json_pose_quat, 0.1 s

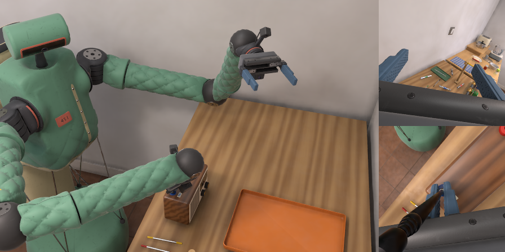R 697 -134 141, -40 19 -90, 43 90 0, 8. L 937 31 535, 72 -69 -7, -68 -73 7, 110. Base. Camera 1190 -928 1171, -37 68 -63, 88 47 0
{"right": {"position": [0.697, -0.134, 0.141], "rotation": [0.220, -0.213, -0.951, -0.049], "gripper": 0.008}, "left": {"position": [0.937, 0.031, 0.535], "rotation": [0.274, 0.690, -0.247, 0.623], "gripper": 0.110}, "base": [0.000, 0.000, 0.000]}

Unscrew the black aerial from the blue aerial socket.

{"right": {"position": [0.696, -0.131, 0.141], "rotation": [0.226, -0.049, -0.973, -0.011], "gripper": 0.000}, "left": {"position": [0.937, 0.031, 0.536], "rotation": [0.275, 0.690, -0.246, 0.623]}}
